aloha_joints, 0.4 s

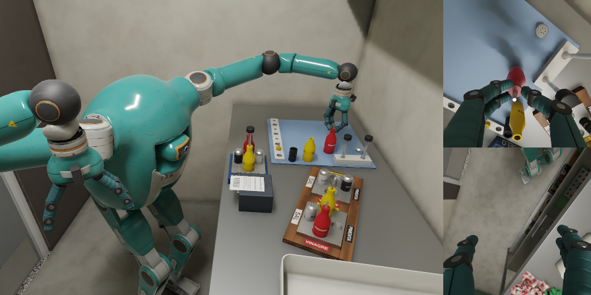R joints 116 126 -59 129 127 -108 -22, 271 -387 286, 0 0 -100, 50 87 0, 126, tips 0 -75 146, 12 74 147, -12 74 147. L joints 99 90 -77 64 -78 89 -34, 530 561 128, 0 2 -100, 85 -52 -1, 12, tips 0 14 145, 12 -14 146, -12 -16 146. Torso joints 408. Base. Camera 726 -614 707, -46 72 -53, 84 54 0
[1.727, 1.568, -1.352, 1.116, -1.369, 1.545, -0.596, 0.09, 0.000, 0.014, 0.145, 0.012, -0.014, 0.146, -0.012, -0.016, 0.146, 2.031, 2.194, -1.023, 2.260, 2.212, -1.880, -0.378, 1.00, 0.000, -0.075, 0.146, 0.012, 0.074, 0.147, -0.012, 0.074, 0.147, 0.408, 0.000, 0.000, 0.000]

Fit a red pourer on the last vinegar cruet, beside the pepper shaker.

[1.705, 1.562, -1.355, 1.115, -1.365, 1.521, -0.597, 0.00, 0.000, -0.026, 0.115, 0.012, 0.020, 0.126, -0.012, 0.019, 0.126, 2.031, 2.189, -1.021, 2.259, 2.212, -1.882, -0.373, 1.00, 0.000, -0.075, 0.146, 0.012, 0.074, 0.147, -0.012, 0.074, 0.147, 0.407, 0.000, 0.000, 0.000]
